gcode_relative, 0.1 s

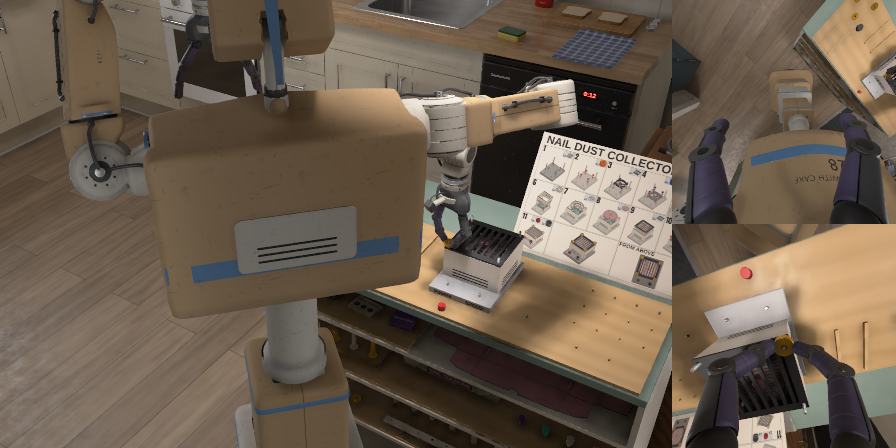R 261 -416 127, -1 1 -100, 91 42 0, 17, tips 0 -17 145, 0 17 145. L 275 72 559, 0 0 -100, 0 -100 0, 126, tips 0 75 146, 0 -74 147. Base. Camera -1074 140 1148, 81 -17 -56, -22 -97 -2

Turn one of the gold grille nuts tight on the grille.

T1 G91 G1 X0.3 Y0.3 Z0.1 A0.0 B0.0 C0.0 S11.6
T1 M100 (thumb) 0.0 -8.1 3.0
T1 M100 (index) 0.0 12.1 4.0
